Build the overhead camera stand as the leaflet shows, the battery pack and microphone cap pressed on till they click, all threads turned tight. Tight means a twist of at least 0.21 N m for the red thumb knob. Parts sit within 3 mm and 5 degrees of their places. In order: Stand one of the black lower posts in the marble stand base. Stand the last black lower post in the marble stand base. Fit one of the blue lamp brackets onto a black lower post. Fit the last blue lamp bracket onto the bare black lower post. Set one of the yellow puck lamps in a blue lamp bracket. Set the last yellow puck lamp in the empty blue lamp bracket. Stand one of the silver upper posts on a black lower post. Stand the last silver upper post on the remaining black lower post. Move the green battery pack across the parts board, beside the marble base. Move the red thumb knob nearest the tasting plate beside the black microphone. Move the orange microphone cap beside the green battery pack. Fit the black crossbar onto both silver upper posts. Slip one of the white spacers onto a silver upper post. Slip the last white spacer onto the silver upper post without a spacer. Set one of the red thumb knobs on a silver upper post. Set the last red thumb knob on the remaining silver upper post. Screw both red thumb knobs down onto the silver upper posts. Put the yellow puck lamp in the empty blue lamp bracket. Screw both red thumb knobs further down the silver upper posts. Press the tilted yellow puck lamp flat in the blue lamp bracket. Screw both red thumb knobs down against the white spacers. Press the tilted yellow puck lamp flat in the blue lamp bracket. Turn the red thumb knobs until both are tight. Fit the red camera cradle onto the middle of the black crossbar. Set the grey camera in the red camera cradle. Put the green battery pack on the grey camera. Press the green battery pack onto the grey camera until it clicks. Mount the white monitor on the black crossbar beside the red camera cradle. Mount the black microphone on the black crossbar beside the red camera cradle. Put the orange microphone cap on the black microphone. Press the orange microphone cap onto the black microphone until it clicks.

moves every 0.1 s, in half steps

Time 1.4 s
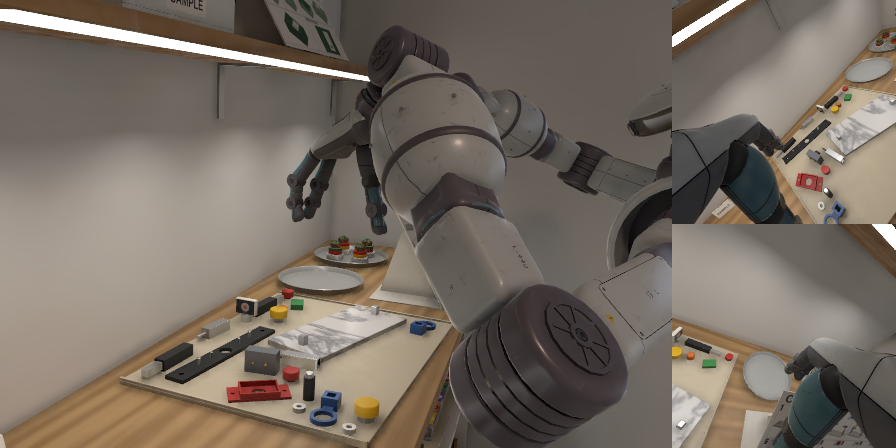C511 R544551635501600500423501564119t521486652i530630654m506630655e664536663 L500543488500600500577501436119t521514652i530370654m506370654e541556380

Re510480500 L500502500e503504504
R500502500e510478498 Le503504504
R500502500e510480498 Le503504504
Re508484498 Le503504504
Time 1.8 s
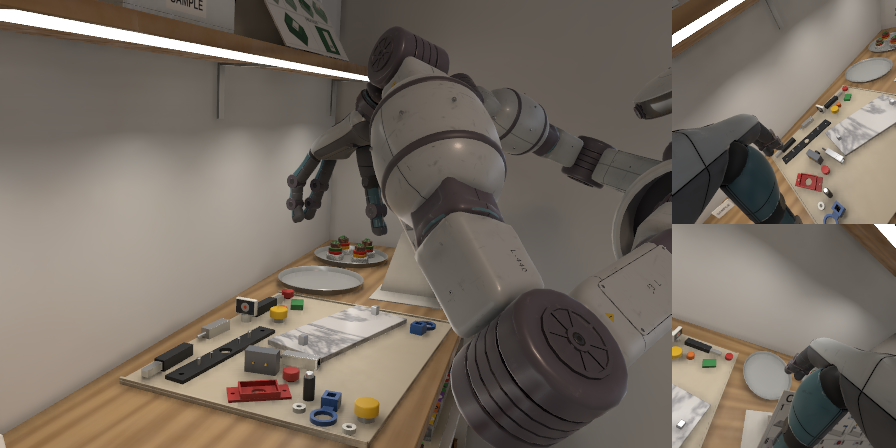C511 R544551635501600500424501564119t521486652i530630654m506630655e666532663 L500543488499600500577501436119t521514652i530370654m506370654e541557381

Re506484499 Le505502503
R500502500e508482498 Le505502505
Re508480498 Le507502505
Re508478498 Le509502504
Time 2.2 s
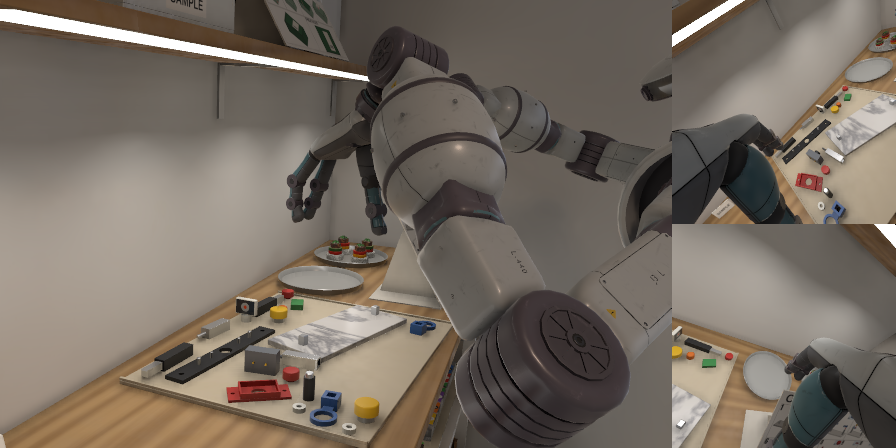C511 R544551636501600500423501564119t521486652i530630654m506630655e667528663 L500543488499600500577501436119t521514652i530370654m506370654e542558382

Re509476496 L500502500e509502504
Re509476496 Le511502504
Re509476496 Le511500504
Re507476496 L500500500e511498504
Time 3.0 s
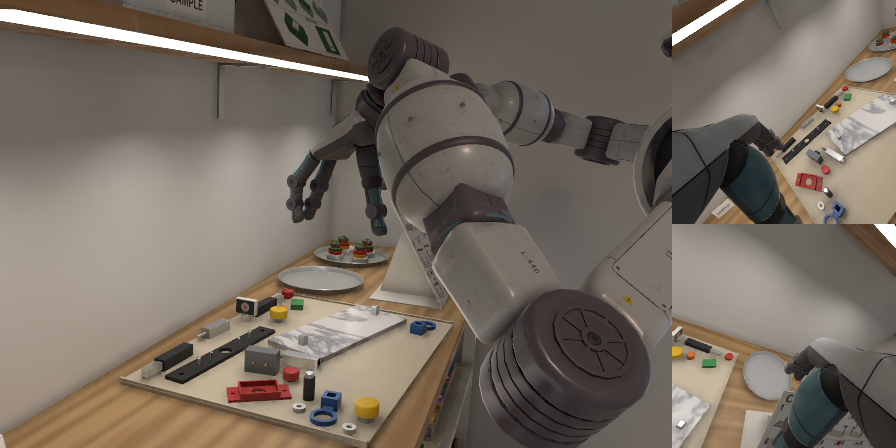C511 R544551635501600500423501564119t521486652i530630654m506630655e671518661 L500543488500600501577501436119t521514652i530370654m506370654e547558383

Re509472492 Le519494502
Re508472490 Le519490502
Re510470490 Le521490502
Re510468488 Le523488502
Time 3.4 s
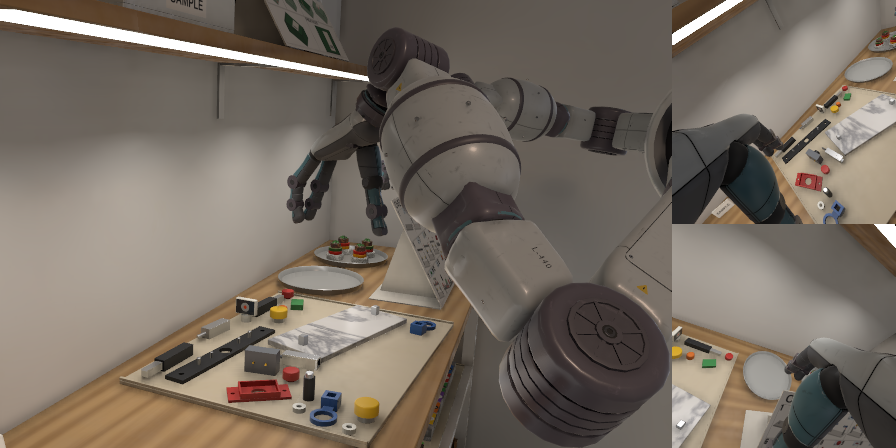C511 R544551636501600499424501564119t521486652i530630654m506630655e673511659 L500543488500600500577501436119t521514652i530370654m506370654e552556384

Re509464486 L502500500e525486501
Re509460484 Le525486501
Re509464484 Le523488502
R500500500e507472486 L500500500e518488500
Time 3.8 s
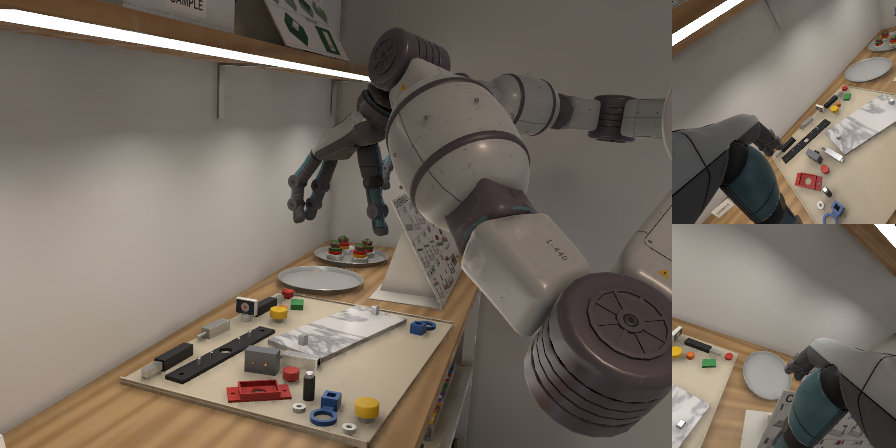C511 R544551635501600499424501564119t521486652i530630654m506630655e675503656 L500543488500600500577501436119t521514652i530370654m506370654e557553384

R500498500e506480489 Le515488501
Re504484491 L500498502e510490500
Re504484491 L500496500e508492500
R500496500 L500496500e506494501
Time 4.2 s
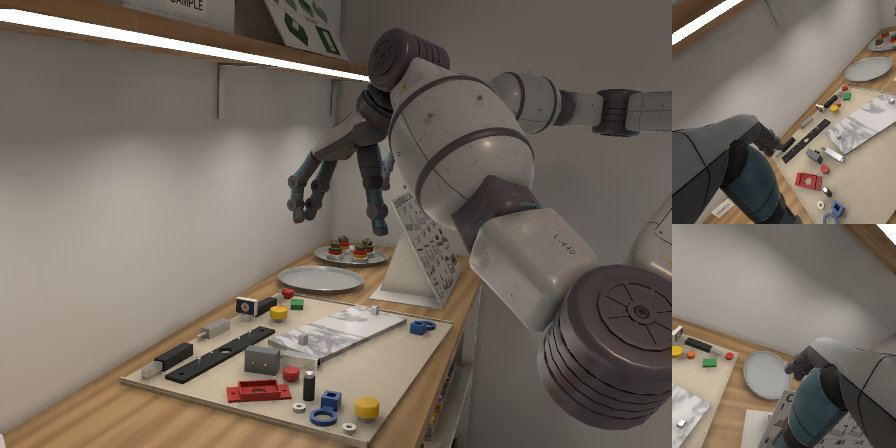C511 R544551635501600499423501564119t521486652i530630654m506630655e676500654 L500543488500600500577501436119t521514652i530370654m506370654e559551384

Le504496501
hold
hold
hold
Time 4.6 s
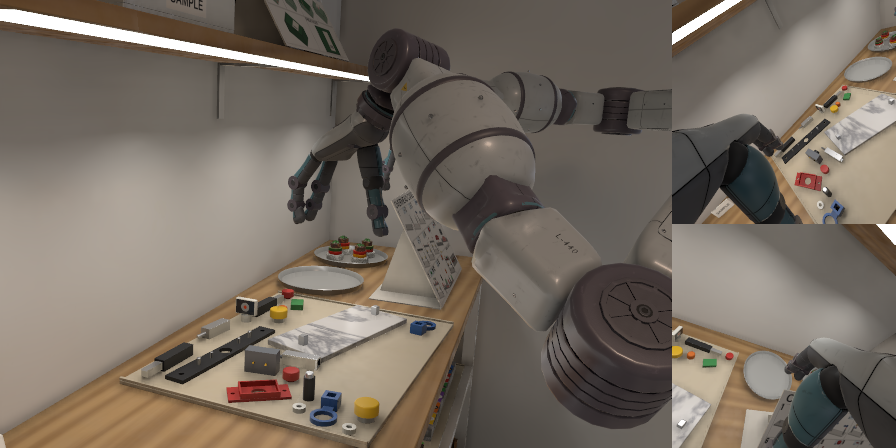C511 R544551635501600499424501564119t521486652i530630654m506630655e676499653 L500543488500600500577500436119t521514652i530370654m506370654e560551384

hold
hold
hold
B500499503
B502496513
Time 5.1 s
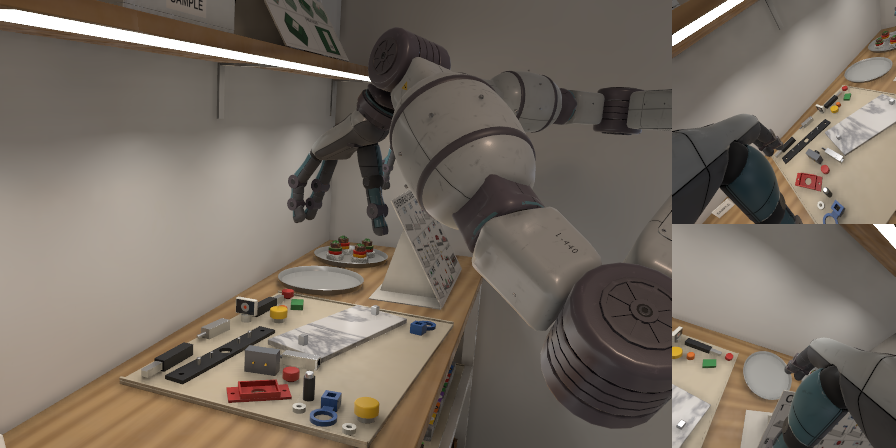C511 R544550635501600499423501564119t521486652i530630654m506630655e676499653 L500543488499600500577501436119t521514652i530370654m506370654e560551383

B505492529
B509488546
B511484559
B512481567
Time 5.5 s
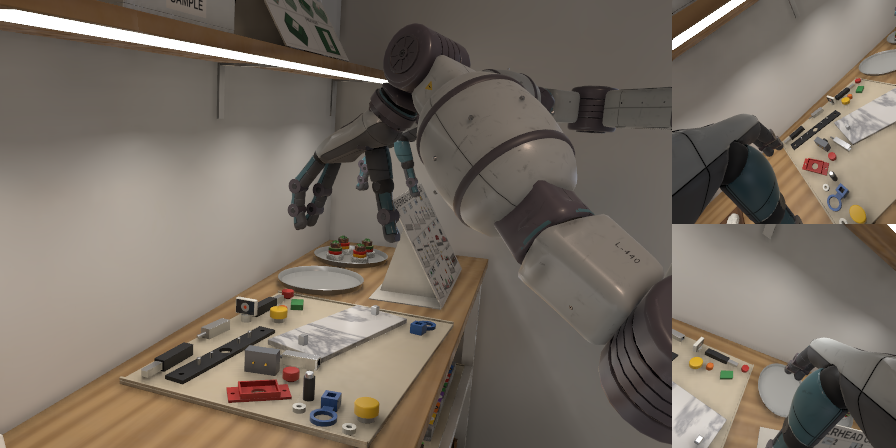C511 R528550624501600499416501555119t521486652i530630654m506630655e657499658 L502542472499600500584501446119t521514652i530370654m506370654e575551376

B513481569
B513482567
B511484560
B508486549
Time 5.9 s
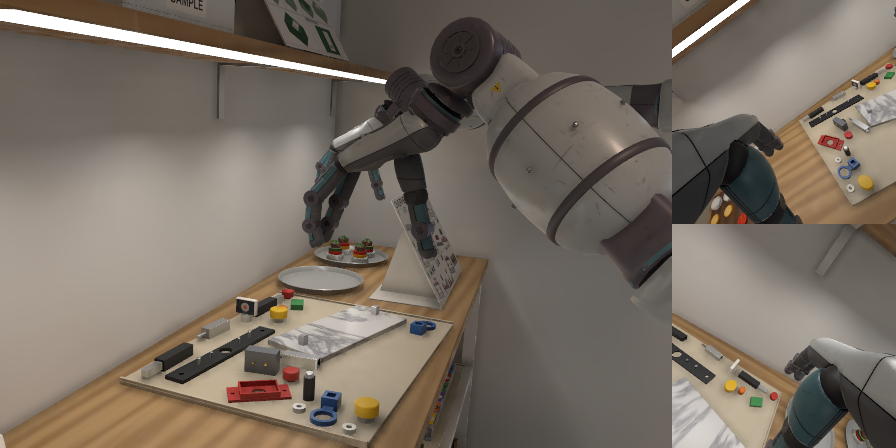C511 R506550602501600500407501537119t521486652i530630654m506630655e626498660 L510542449499600500593501463119t521514652i530370654m506370654e600551368

B506491533
B503496516
hold
hold
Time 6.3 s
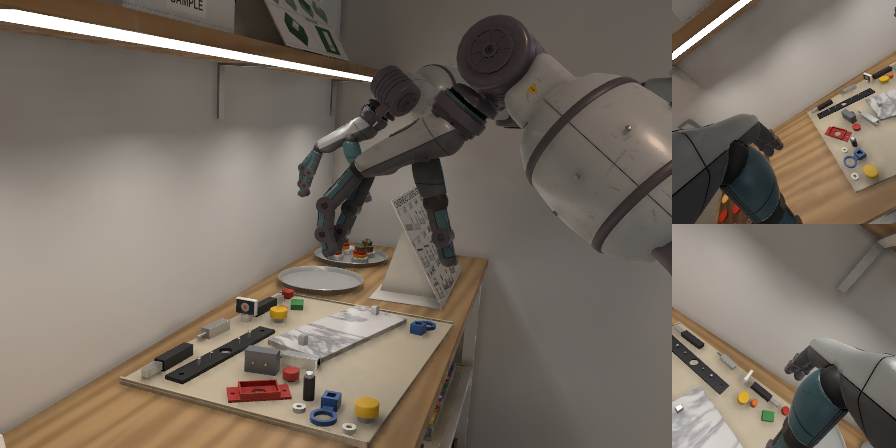C511 R500550594501600500405501531119t521486652i530630654m506630655e615498660 L513542441499600500595501469119t521514652i530370654m506370654e608551367

hold
hold
hold
hold
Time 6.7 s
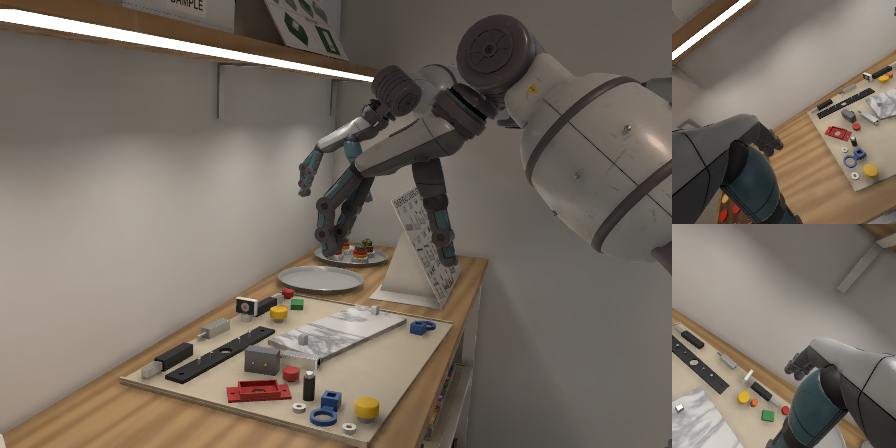C511 R500550594501600500405501531119t521486652i530630654m506630655e616498660 L513542441499600500595501469119t521514652i530370654m506370654e608551366

R500500500 Li499500500m500504500
Li497500500m500529496
Li494500499m501562475
L500500500i493500499m502563452
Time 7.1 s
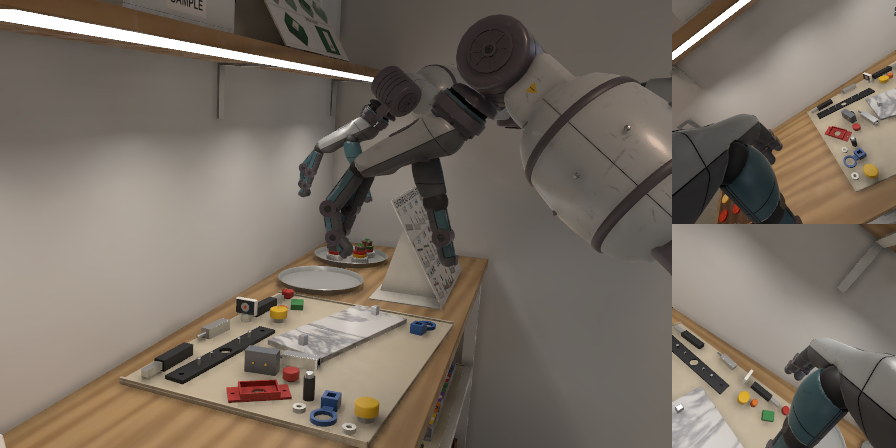C511 R500550594501600500405501531119t521486652i530630654m506630655e616498660 L513542441499600500595501469106t521514652i527371653m506405648e608551366

Lm502539449
Lm502515469
Lm501504490
Lm500502493
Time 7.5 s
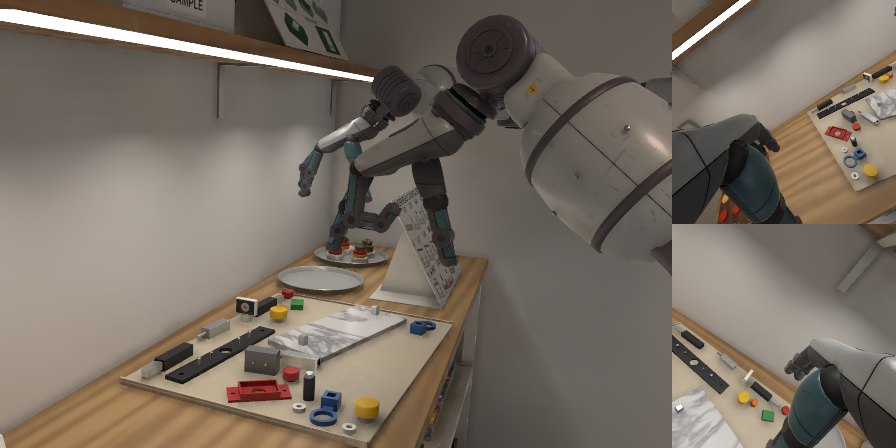C511 R500550594501600500405501531119t521486652i530630654m506630655e616498660 L513542441499600500595501469086t521514652i522371653m508445598e608551366

hold
Lm500500496
hold
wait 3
L493506507t500498501i500509502
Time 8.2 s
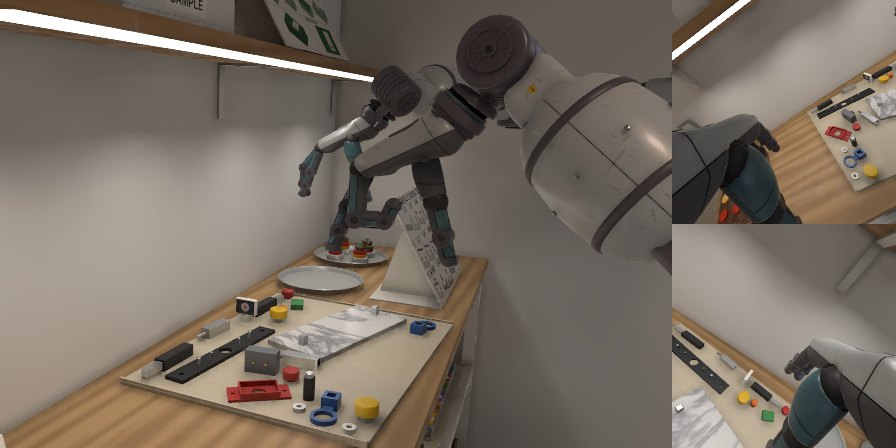C511 R500550594501600500405501531119t521486652i530630654m506630655e616498660 L513542441499600500595501469086t521514652i522371653m508446593e608551366

L483512515502500498500t500495501i500513502
L471520527504500499500t500492501i500514501
L461528537506502499500t500489501i500511500
L451536546509502498500t500488501i500510500
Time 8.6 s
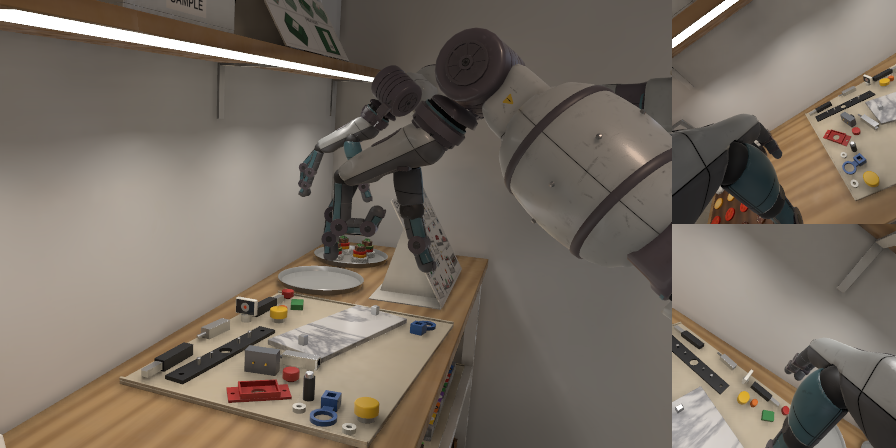C511 R500550594501600500405501531119t521486652i530630654m506630655e616498660 L508546446500600503595500469069t522506654i522387654m508446593e604552369

L444540553509502498500i500510500
L440544558511502498500t500495498i500511500
L440546560511502498500t500494499i500511500
L440546560511502498500t500492500i500511500e458540561
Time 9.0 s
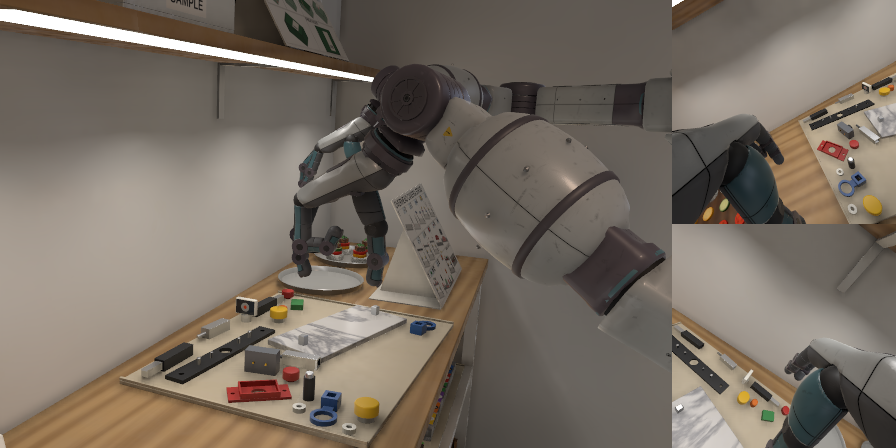C511 R500550594501600500405501531119t521486652i530630654m506630655e616498660 L496555458504599510594500467052t522495653i522401654m508446593e594557378

L438544558511502498500t499490500i500510500e460540564
L438546558511502498500t500489500i501510500
L438546558510500500500t500489500i501510500
L440546558508500499500t500489500i500504500
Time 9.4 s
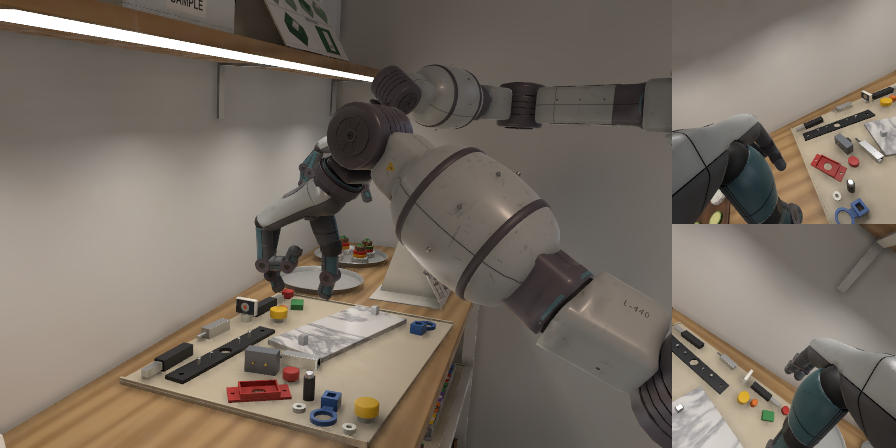C511 R500550594501600500405501531119t521486652i530630654m506630655e616498660 L483565470506598517594500466033t521483653i523413655m508446593e586564391

L440544558511502498500t500489500i500504500
L440544560511502498500t500489500
L438546560511502498500t500498500i500501500
L438548558509500498500t501490498i502513497m500500498
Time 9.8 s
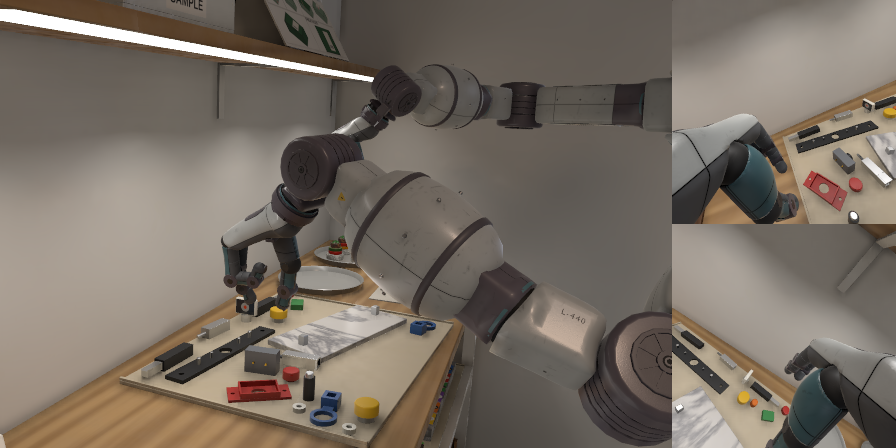C511 R500550594501600500405501531119t521486652i530630654m506630655e616498660 L470574483510597523594499465020t521471653i523417655m508446593e578568405

L439546558510500500500t500499500i500501500m500501500
L440546558510500500500t500497500m500500501
L440546558511502498500t501491499i501506499m500500499
L440546558509502498500t502475493i504523492m500500496
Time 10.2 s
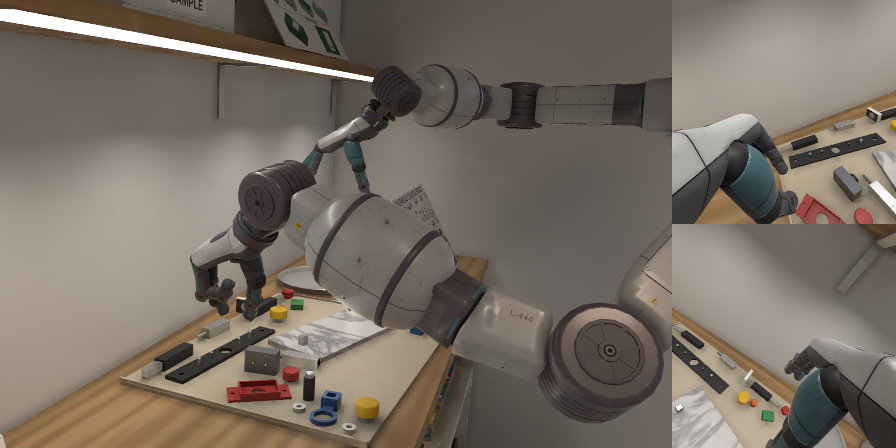C511 R500550594501600500405501531119t521486652i530630654m506630655e616498660 L457583495512595530593500464012t522466653i523421654m509446593e570570419

L438546558508500499500t499501501i499497501m500500501
L438546558510500500500i498487503m500500502
L440548558511500498500t499513503
L440548558511500498500
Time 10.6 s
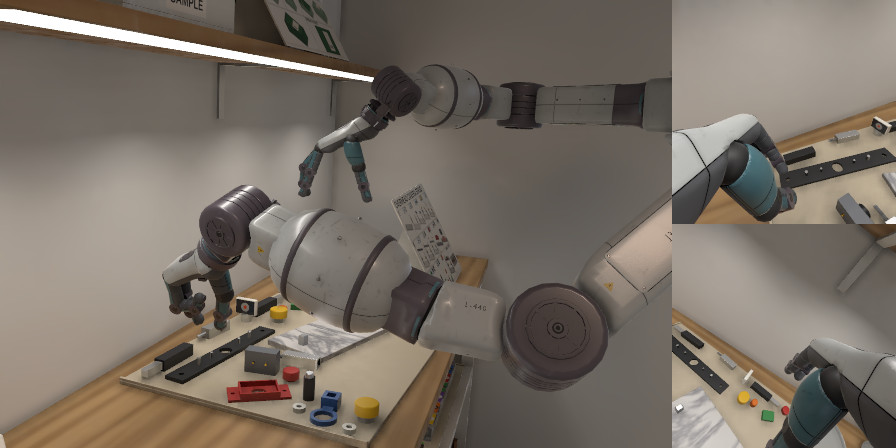C511 R500550594501600500405501531119t521486652i530630654m506630655e616498660 L444593507515592536593500463013t521465653i523419655m509446593e563568435

L440546560508500499500
L440546558508502499500
L443544557508502499500
L448540549508500499500
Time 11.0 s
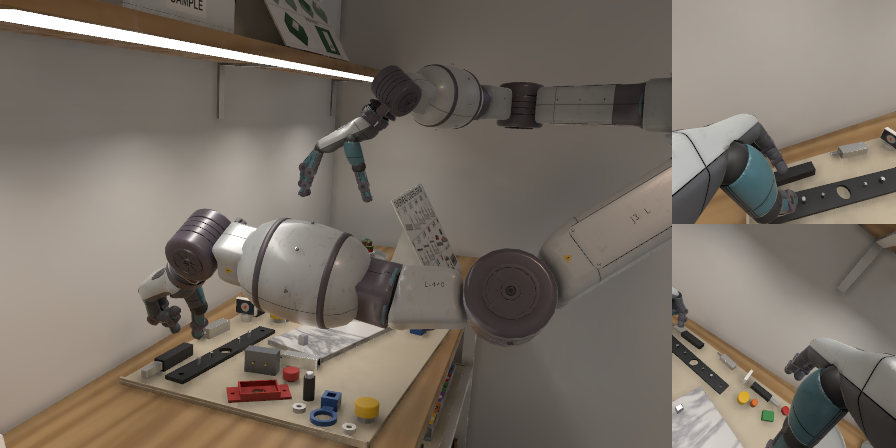C511 R500550594501600500405501531119t521486652i530630654m506630655e616498660 L431602520518589542592500461015t522466653i523418655m509446593e554561452

L456534543506498499500
L468526533506500499500
L480518523
L490510510
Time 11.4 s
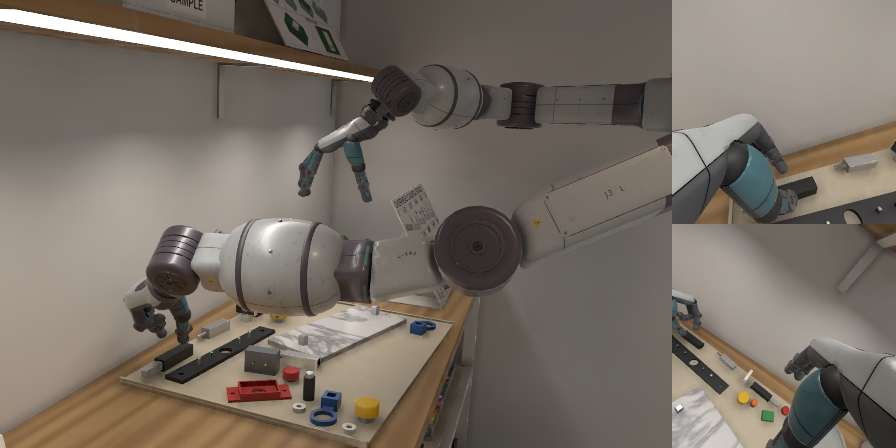C511 R500550594501600500405501531119t521486652i530630654m506630655e616498660 L424607527519587546592501461015t522466653i523418655m509446593e547549466

hold
hold
hold
L500512498
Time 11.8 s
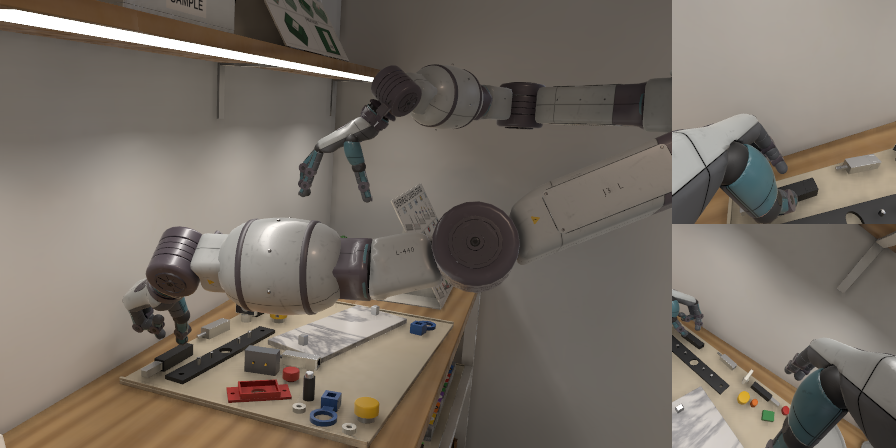C511 R500550594501600500405501531119t521486652i530630654m506630655e616498660 L424608527518587546592501461015t522466653i523418655m509446593e546549466

L501524496
L503532496500498500500
L502534498t500499500i500501500
L502532498t500495500i500504500
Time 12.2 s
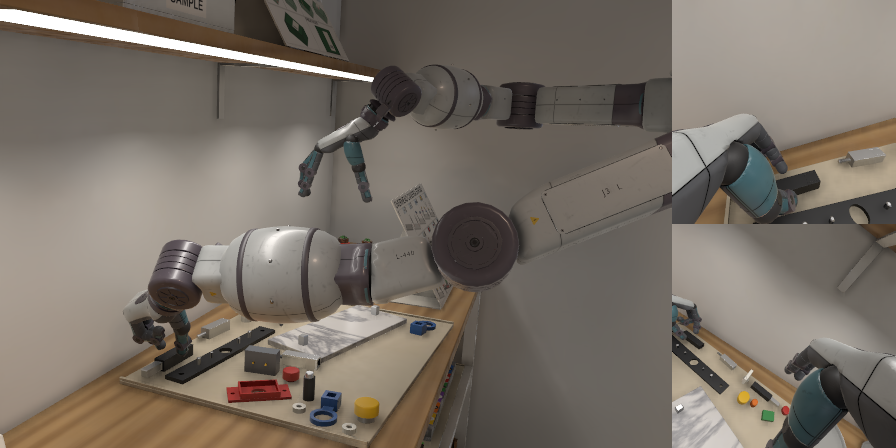C511 R500550594501600500405501531119t521486652i530630654m506630655e616499660 L424614526518587546592501462014t522466653i523418655m509446593e547549467

L500522500
L500512500i500501500
Lt500497500i500498500
Lt500497500
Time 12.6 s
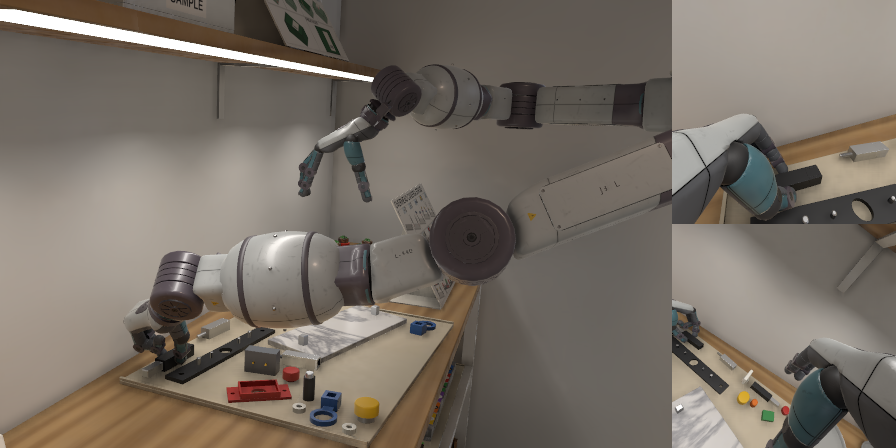C511 R500550594501600500405501531119t521486652i530630654m506630655e616498660 L424617526518587546592501462009t522461653i523420655m509446593e546548469

L500498500t500497500
L498486500t500501500i500501500
L498472500t500494498i501509498m500500498
L498464500t501486496i502516496m500501496
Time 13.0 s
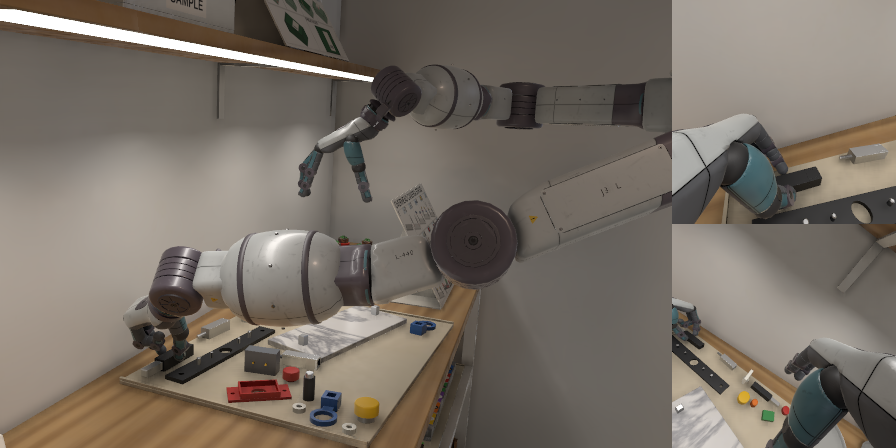C511 R500550594501600500405501531119t521486652i530630654m506630655e616498660 L424614526518587546592501462006t522459653i523421654m509446592e547549468

L500466500t502481494i503519494
L502480500t501485495m500500496
Lt499509503i499491503m500499503
L500502500t499507504i499494504
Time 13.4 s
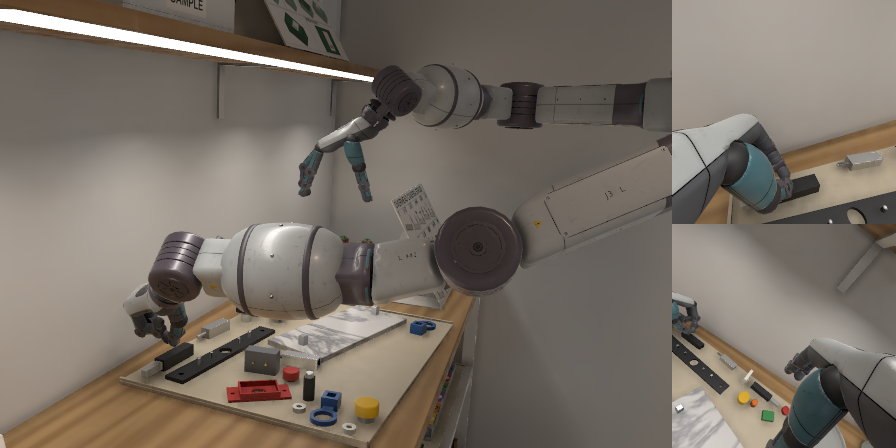C511 R500550594501600500405501531119t521486652i530630654m506630655e616498660 L424610526518587546592501462000t522449650i525431652m509446589e547551466

Lt499504503i499495503
Lt500498501i500502501
Lt500495500i500505500m500500501
L500500500t500495500i501505500
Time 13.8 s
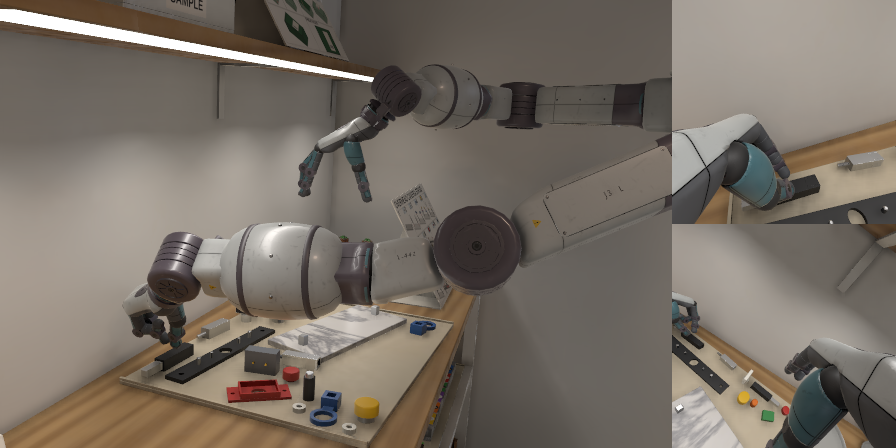C511 R500550594501600500405501531119t521486652i530630654m506630655e616498660 L424610526518587546592501462000t522452653i524428655m509446593e547550466

Lt500503500i500500499
L499496496t500509500i500495500
L496494489500502500500t500512500i499491500
L494492487t500512500i499489500
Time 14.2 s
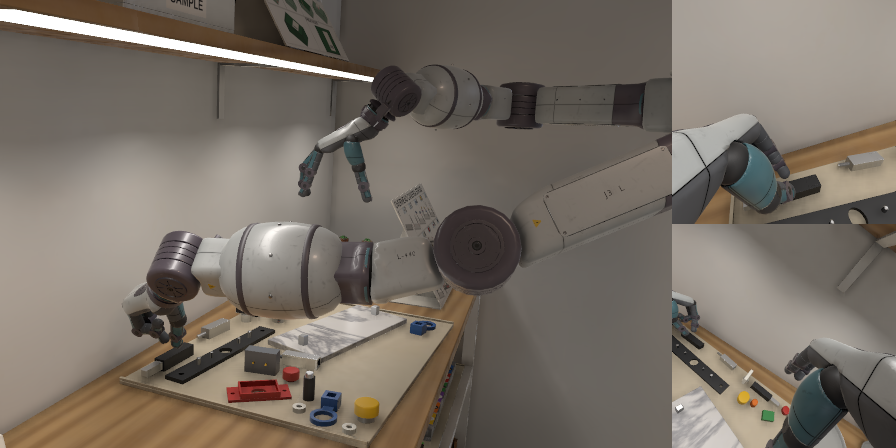C511 R500550594501600500405501531119t521486652i530630654m506630655e616499660 L424609525518587546592501461003t522458653i524426655m509446593e547550465

L494492487i499492500
R500500500
hold
hold
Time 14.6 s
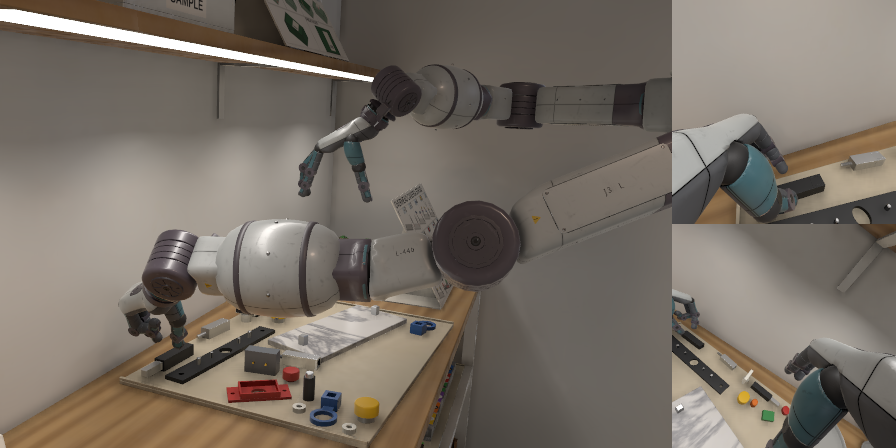C511 R500550594501600500405501531119t521486652i530630654m506630655e616498660 L423608524518587546592501461014t522466653i523418655m509446593e546548465

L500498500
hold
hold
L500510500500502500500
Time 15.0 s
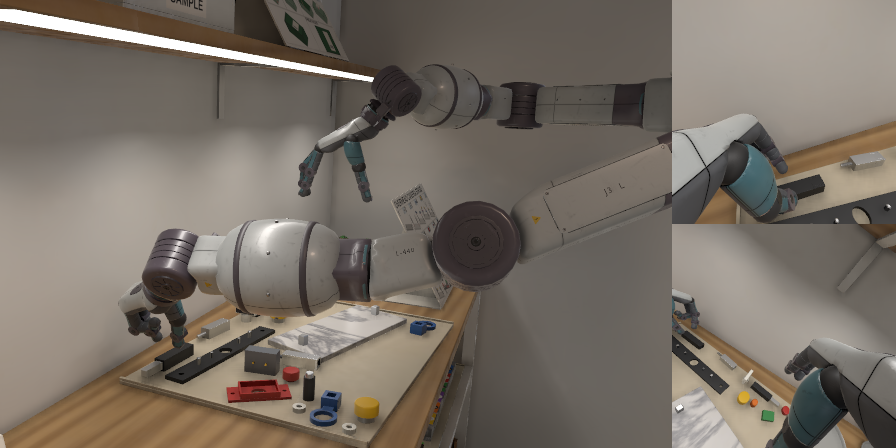C511 R500550594501600500405501531119t521486652i530630654m506630655e616498660 L423608524518587546592501461014t522466653i523418655m509446593e546549465

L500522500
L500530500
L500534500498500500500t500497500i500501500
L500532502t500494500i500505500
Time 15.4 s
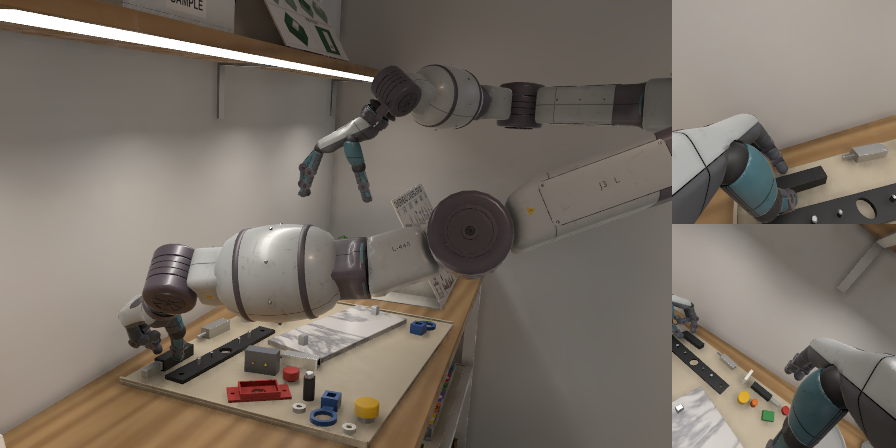C511 R500550594501600500405501531119t521486652i530630654m506630655e616498660 L423615523519587545592501460012t522464653i523418655m509446593e545545468

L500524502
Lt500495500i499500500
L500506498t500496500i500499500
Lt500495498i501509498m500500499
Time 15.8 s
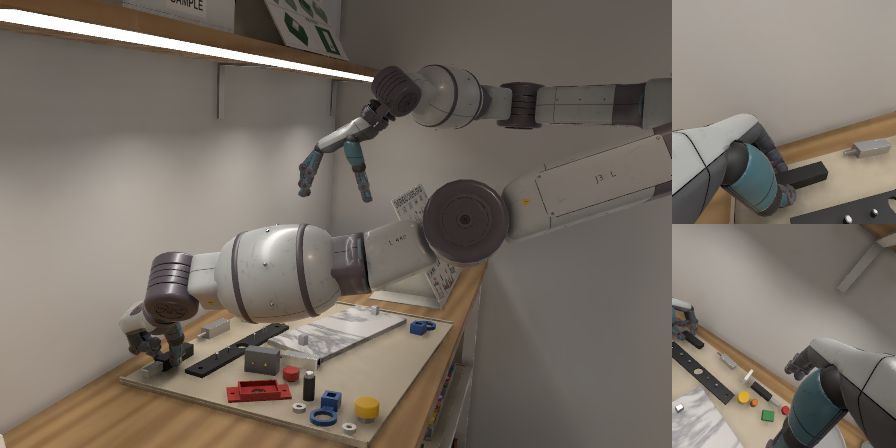C511 R500550594501600500405501531119t521486652i530630654m506630655e616499660 L423617523519587545592501460007t522459654i523419655m509446593e543542471

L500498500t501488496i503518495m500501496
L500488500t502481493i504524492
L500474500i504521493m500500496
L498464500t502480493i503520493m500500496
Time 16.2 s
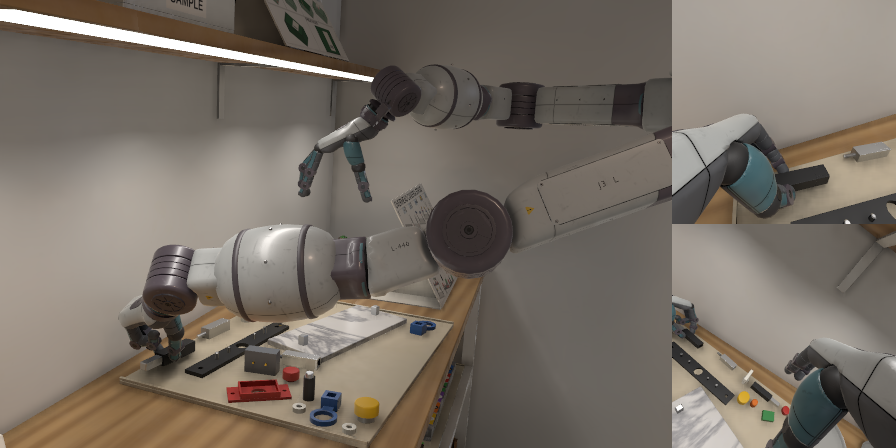C511 R500550594501600500405501531119t521486652i530630654m506630655e616498660 L423614523519587545592501460005t521459653i524423655m509446588e544545468

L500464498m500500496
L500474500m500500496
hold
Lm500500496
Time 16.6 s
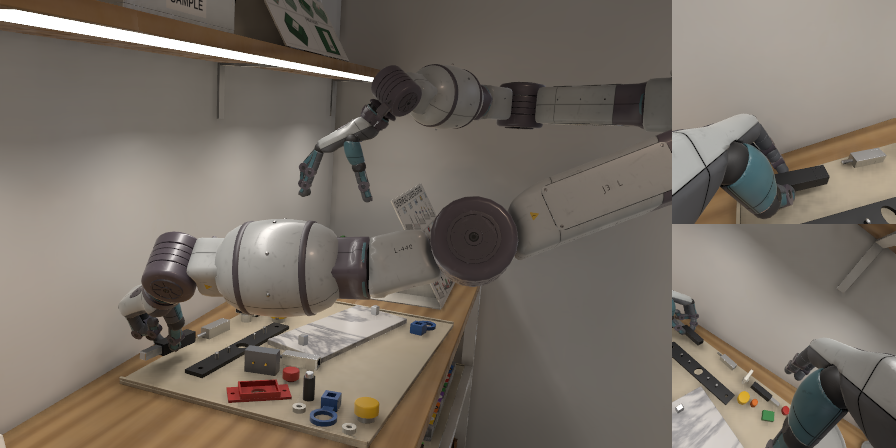C511 R500550594501600500405501531119t521486652i530630654m506630655e616498660 L423610523519587545592501460005t521459653i523423655m509446584e545547466

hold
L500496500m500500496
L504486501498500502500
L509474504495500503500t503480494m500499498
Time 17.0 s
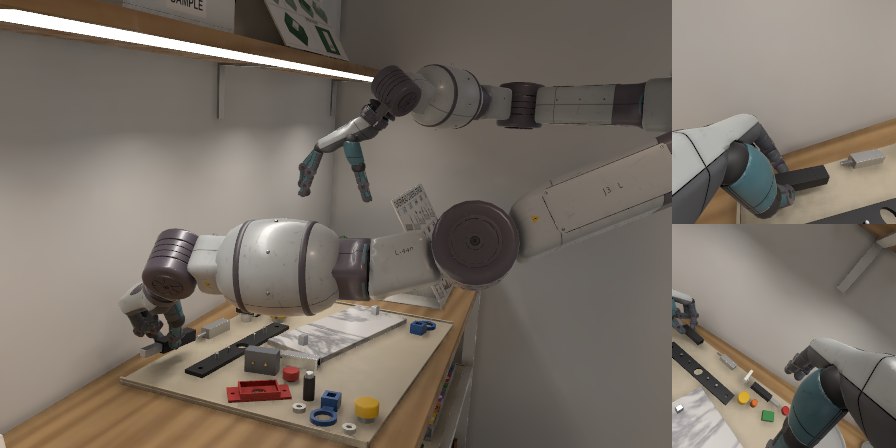C511 R500550594501600500405501531119t521486652i530630654m506630655e616498660 L423608524518588544592501460005t521459653i523423655m509446579e546548465

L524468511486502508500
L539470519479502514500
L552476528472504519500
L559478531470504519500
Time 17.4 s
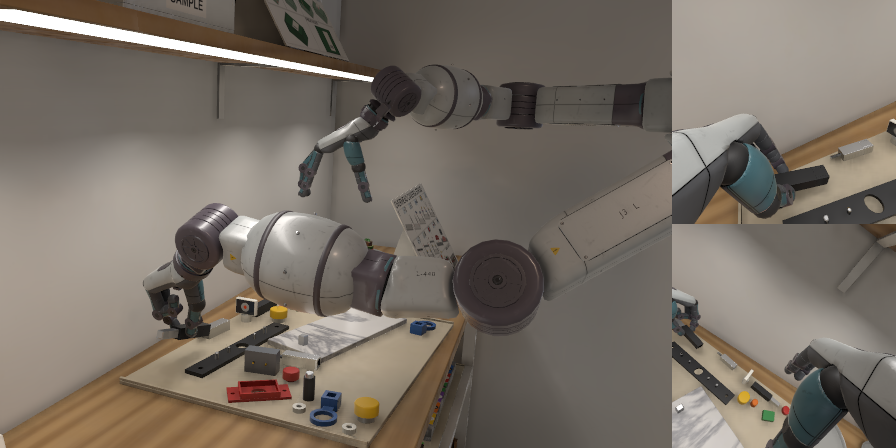C511 R500550594501600500405501531119t521486652i530630654m506630655e616499660 L432603527509596528591504458005t521459653i523423655m509445579e553561457

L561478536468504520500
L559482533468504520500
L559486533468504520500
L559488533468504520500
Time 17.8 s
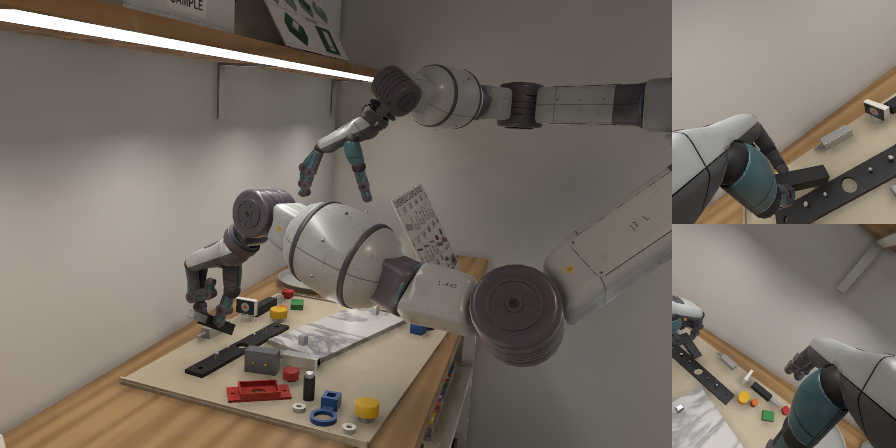C511 R500550594501600500405501531119t521486652i530630654m506630655e616498660 L444600534493600504589508455005t521459653i523423655m509445579e560568452

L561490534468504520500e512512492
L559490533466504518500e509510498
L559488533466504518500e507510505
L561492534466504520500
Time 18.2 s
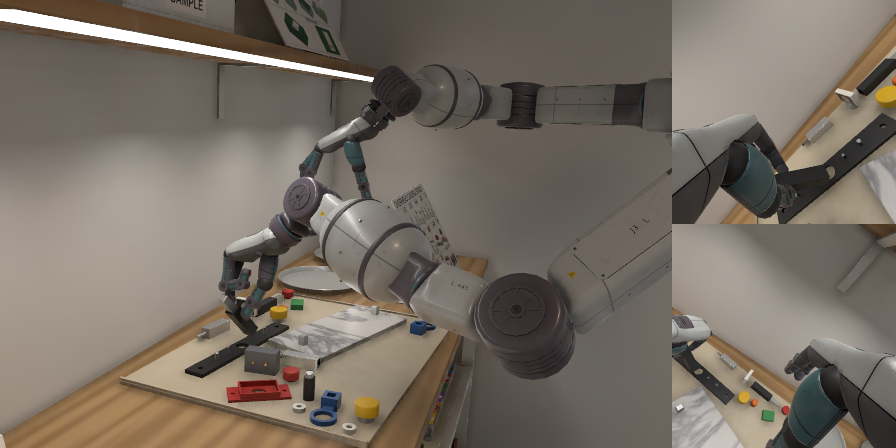C511 R500551594501600500405501531119t521486652i530630654m506630655e616499660 L456598540478596481586509450005t521459653i523423655m509445579e562572451

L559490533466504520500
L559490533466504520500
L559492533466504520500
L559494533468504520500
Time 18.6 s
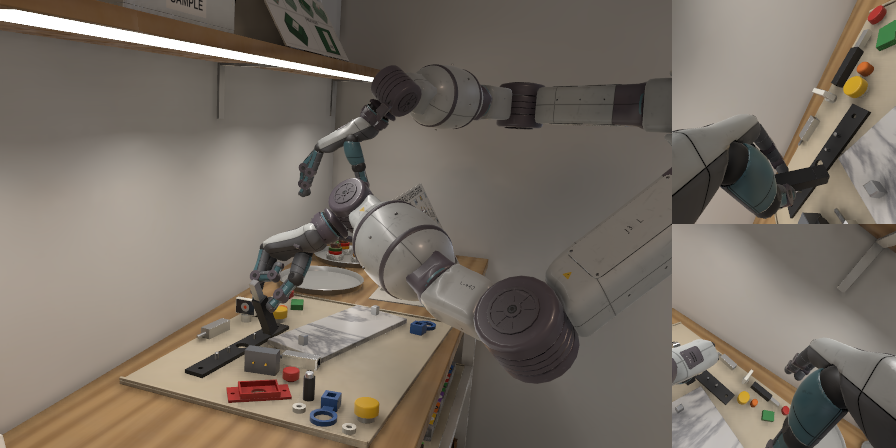C511 R500550594501600500405501531119t521486652i530630654m506630655e616499660 L468596546463584459583510446005t521459653i523423655m509445579e564574454

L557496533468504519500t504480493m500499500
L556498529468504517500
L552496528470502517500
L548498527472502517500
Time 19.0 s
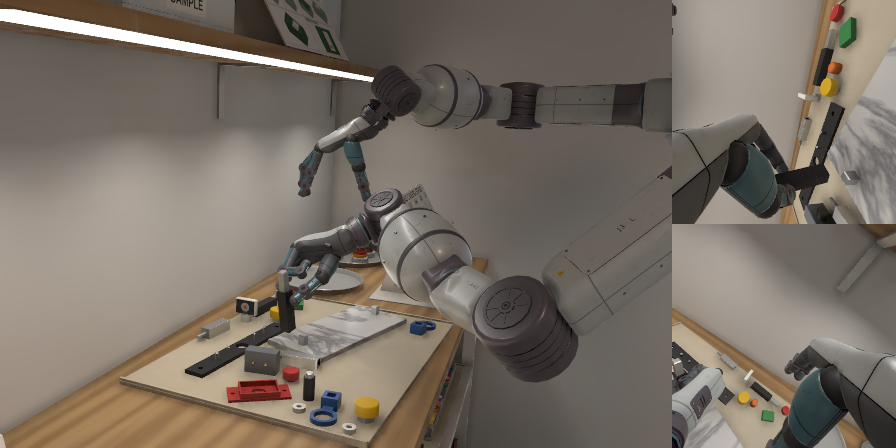C511 R500550594501600500405501531119t521486652i530630654m506630655e616499660 L479594551452567444581509442005t522459653i523423655m509444579e565575459

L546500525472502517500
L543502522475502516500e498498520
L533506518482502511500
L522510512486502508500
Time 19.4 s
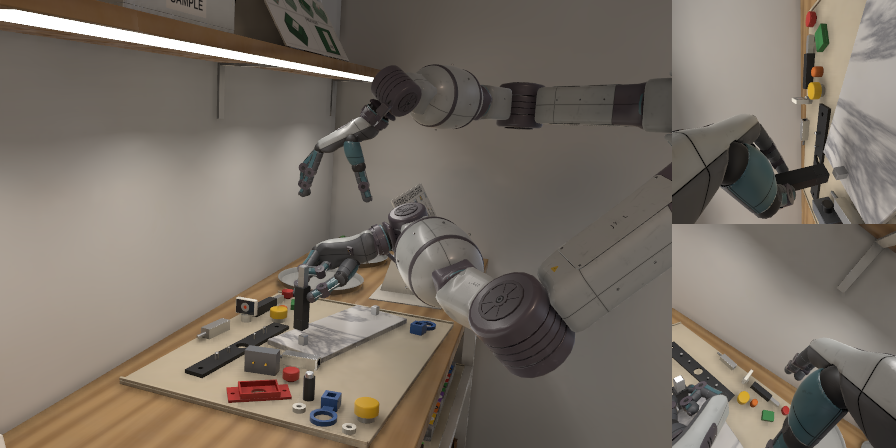C511 R500550594501600500405501531119t521486652i530630654m506630655e616499660 L487595555445552435579508439006t522459653i523423655m509444579e565575464

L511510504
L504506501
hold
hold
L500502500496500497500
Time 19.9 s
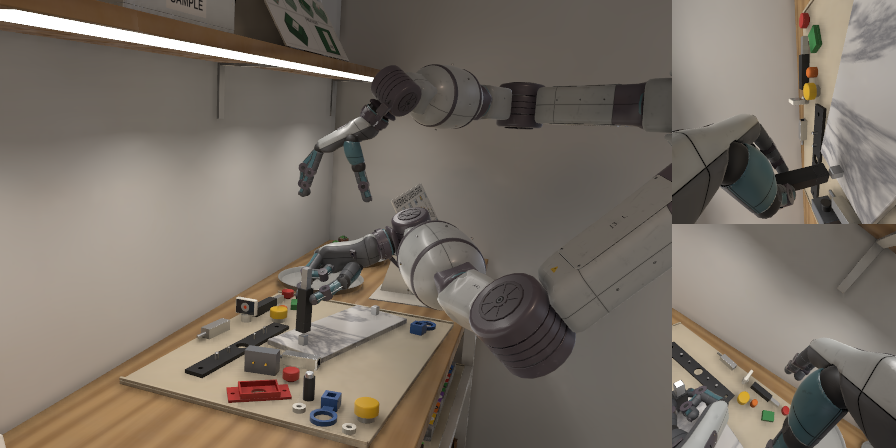C511 R500550594501600500405501531119t521486652i530630654m506630655e616499660 L488596555444551434578507438006t522459653i523423655m509444579e566576465

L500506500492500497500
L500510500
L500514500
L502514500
